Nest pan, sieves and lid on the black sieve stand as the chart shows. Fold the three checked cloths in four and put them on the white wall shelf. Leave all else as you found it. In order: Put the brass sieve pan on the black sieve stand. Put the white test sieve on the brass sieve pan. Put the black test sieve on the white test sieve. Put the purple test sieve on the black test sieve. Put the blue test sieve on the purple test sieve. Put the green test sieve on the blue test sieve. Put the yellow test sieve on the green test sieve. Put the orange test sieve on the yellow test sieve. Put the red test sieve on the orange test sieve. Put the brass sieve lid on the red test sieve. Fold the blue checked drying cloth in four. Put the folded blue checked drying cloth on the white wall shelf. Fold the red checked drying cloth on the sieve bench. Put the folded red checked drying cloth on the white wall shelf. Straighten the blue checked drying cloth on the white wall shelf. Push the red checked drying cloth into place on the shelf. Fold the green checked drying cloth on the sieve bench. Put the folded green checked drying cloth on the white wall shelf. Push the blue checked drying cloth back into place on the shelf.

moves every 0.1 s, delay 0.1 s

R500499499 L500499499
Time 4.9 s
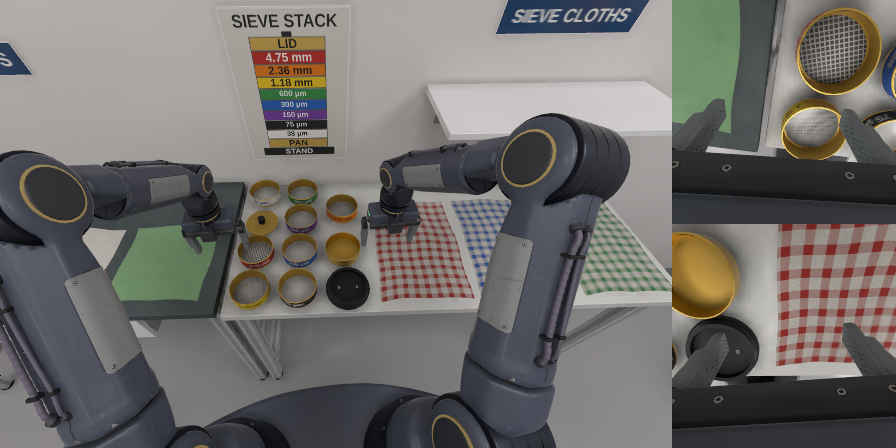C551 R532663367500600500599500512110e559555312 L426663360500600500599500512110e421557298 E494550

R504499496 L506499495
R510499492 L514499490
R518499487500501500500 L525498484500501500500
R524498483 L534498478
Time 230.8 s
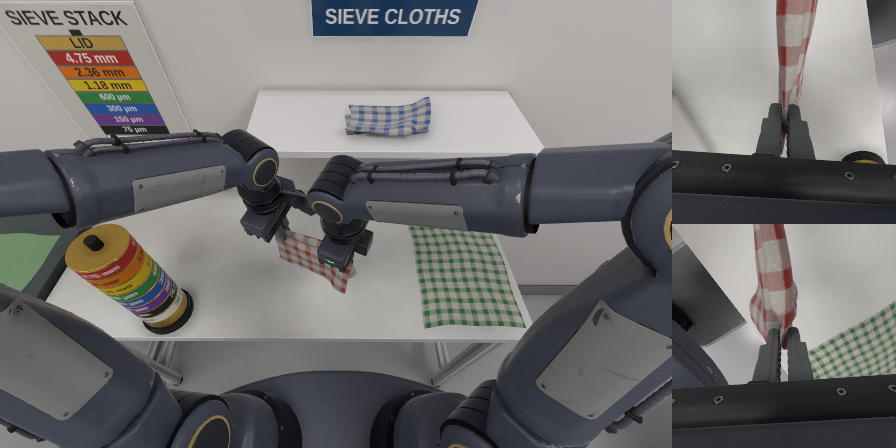C553 R505630326507598516539482590006e560538279 L472630340507598517461518410005e424539273 E500552

R498475513507486498500 L493474496506487498500
R497475513507486498500 L493474496507486499500
R496474514507487498500 L493474497507486499500
R497474514506487499500 L494475497506487499500
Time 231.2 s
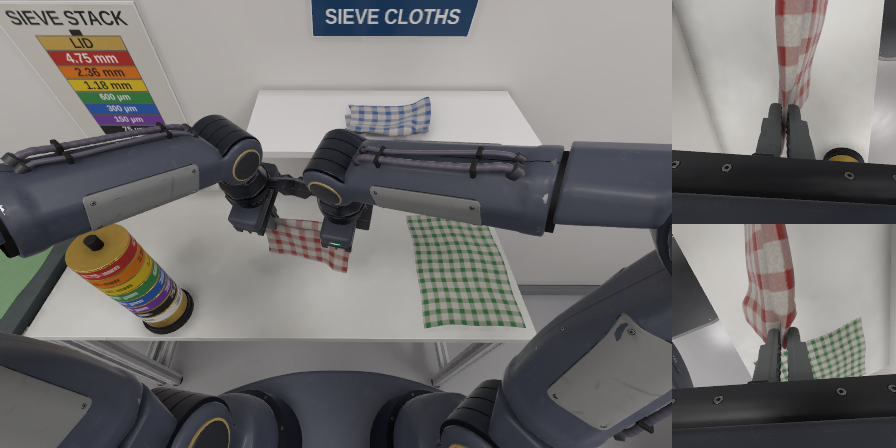C553 R503618332505596528518471594006e563537276 L468618339505596528482529406005e422538261 E500552

R496473515507487500500 L495473499507487499500
R495471514509491500500 L495470503509491500500
R495468513511495499500 L494467507510495500500
R494466513512498500500 L494466511511498500500
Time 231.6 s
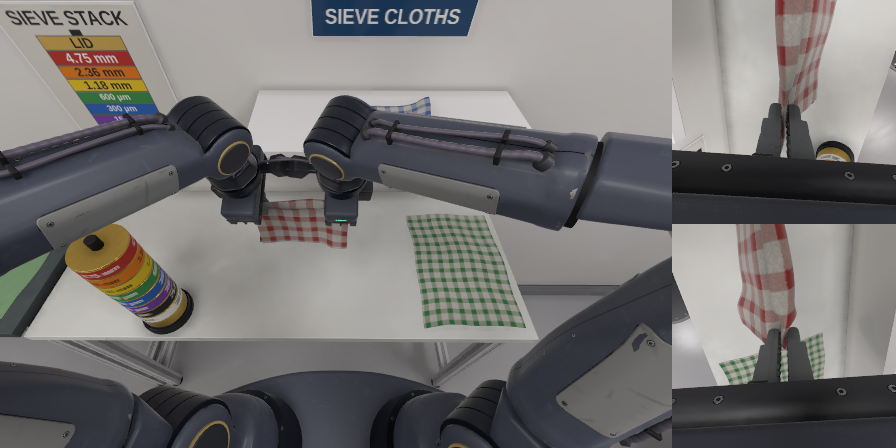C553 R501606339500592539502461592006e565537273 L465606339501592539499539408005e421538253 E500552

R494465514512500500500 L494466514512500500500
R495465515512500500500 L494465515512500500500
R494465515512500500500 L494464515512500500500
R495465515512500500500 L495465515512500501500
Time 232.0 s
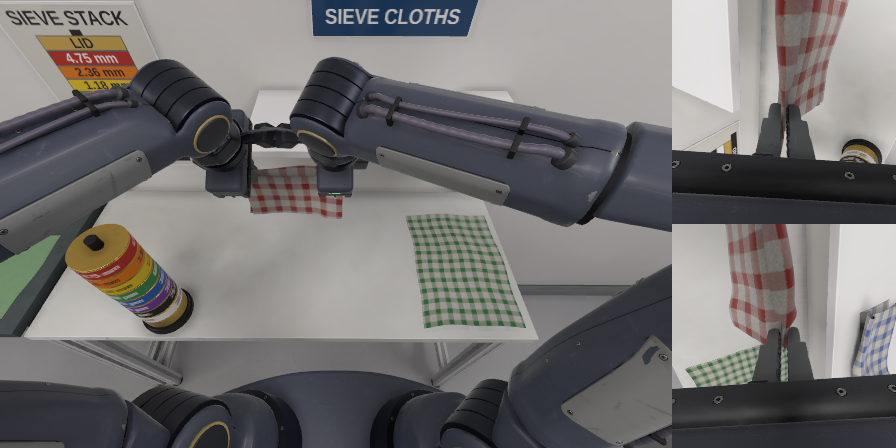C553 R498589346500583556500444583006e564536271 L462589346500583556500556417005e419538247 E500552

R495465516513500500500 L495466516512500500500
R495468520513500500500 L495468520513500500500
R495473524512500500500 L495472524513500500500
R497480529509500500500 L497479529509500500500
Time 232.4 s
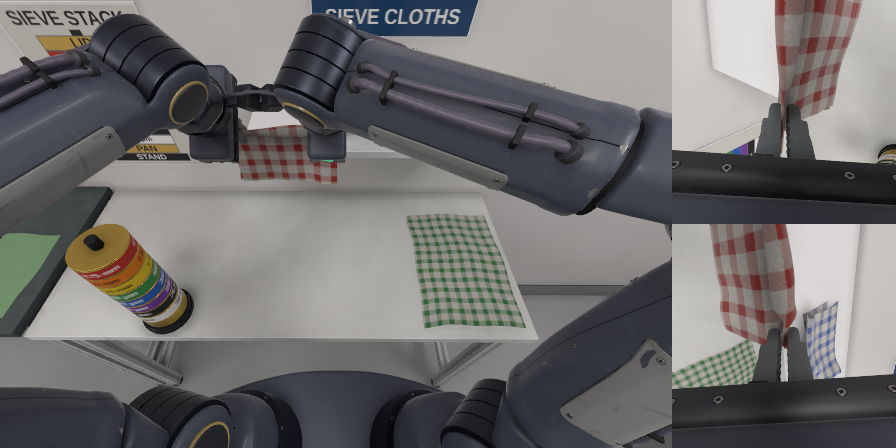C553 R496576354500572569500431572006e563536272 L460576353500572569500569428005e419538247 E500552

R499486533506500500500 L498486533506500500500
R500494535504500500500 L499494535504500500500
R500498535504500500500 L500499535503500500500
R501500535503500500500 L501500534503500500500
